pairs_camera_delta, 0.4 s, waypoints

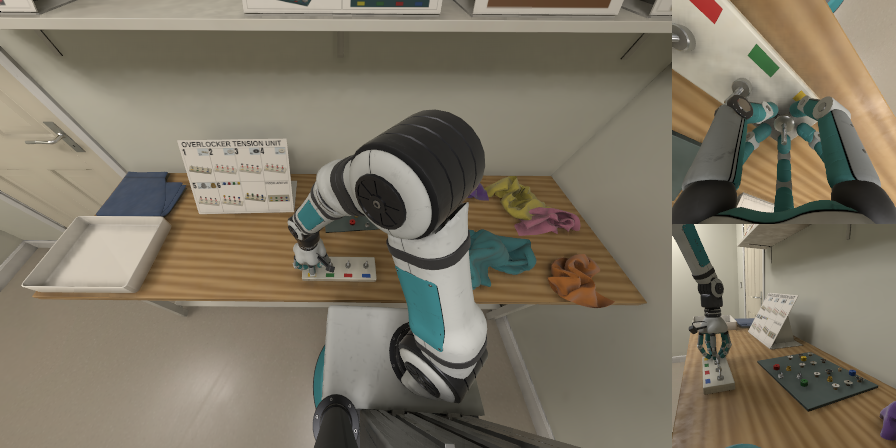R -85 141 801, 0 56 83, -98 -15 10, 34, tips 0 -25 147, 24 -8 147, 15 20 146, -15 20 147, -24 -8 147. Camera 782, 0 -57 -82

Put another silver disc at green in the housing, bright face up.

position x=+0 y=-8 z=-12 grip=+1 thumb thumb_x=+0 thumb_y=+0 thumb_z=+0 index index_x=+0 index_y=+0 index_z=+0 middle middle_x=+0 middle_y=-1 middle_z=+0 ring ring_x=+0 ring_y=-1 ring_z=-1 little little_x=+0 little_y=+0 little_z=+0
